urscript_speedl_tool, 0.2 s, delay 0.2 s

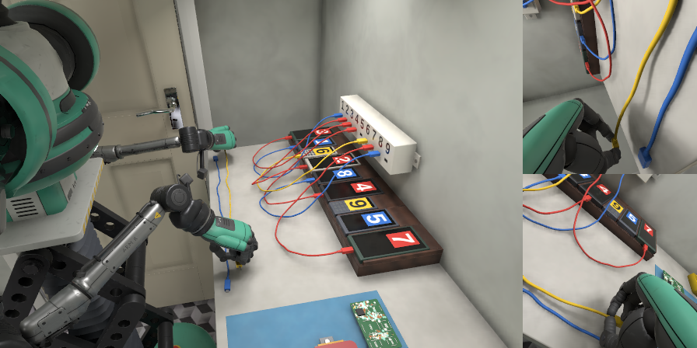R -85 548 536, 1 100 0, 99 -1 15, 0, tips 17 38 105, 19 54 108, 6 44 67, -10 41 59, -21 40 54. L -163 531 1054, -19 54 82, -97 1 -23, 1, tips 14 -36 124, 15 -61 126, 7 -44 65, -10 -41 57, -21 -41 52. Base. Camera 1418, -3 52 85, 100 6 0

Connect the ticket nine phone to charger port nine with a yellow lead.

speedl(in_tool([-0.025, 0.071, -0.103, -0.06, -0.10, -0.67]), a=5) # right
rq_move(255) # right
set_thumb([0.003, 0.012, -0.004]) # right
set_index([0.002, -0.008, -0.006]) # right
set_middle([0.000, 0.000, 0.000]) # right
set_ring([0.000, 0.000, 0.000]) # right
set_little([-0.002, -0.003, 0.007]) # right
speedl(in_tool([0.023, -0.112, -0.190, 0.58, 0.01, 0.36]), a=5) # left
rq_move(255) # left
set_thumb([0.000, 0.000, 0.000]) # left
set_index([0.000, 0.000, 0.000]) # left
set_middle([0.000, 0.000, 0.000]) # left
set_ring([-0.001, -0.010, -0.005]) # left
set_little([0.000, 0.000, 0.000]) # left
set_base([0.000, 0.000, 0.00])
